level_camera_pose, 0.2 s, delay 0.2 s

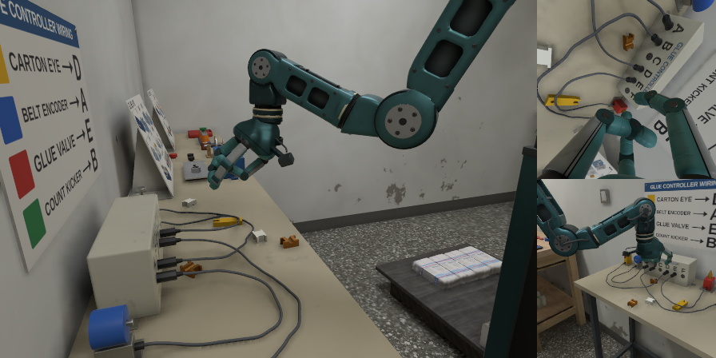R -104 205 646, -67 72 -18, -69 -69 -19, 32, tips 0 30 107, 19 11 152, -19 11 152. Base. Camera 348, -1 30 96, 100 3 0
R474551411433572482431431481032t500500500i500500500m500500500 B500500500

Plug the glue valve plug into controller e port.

R483547414426564480438423483032m500500499
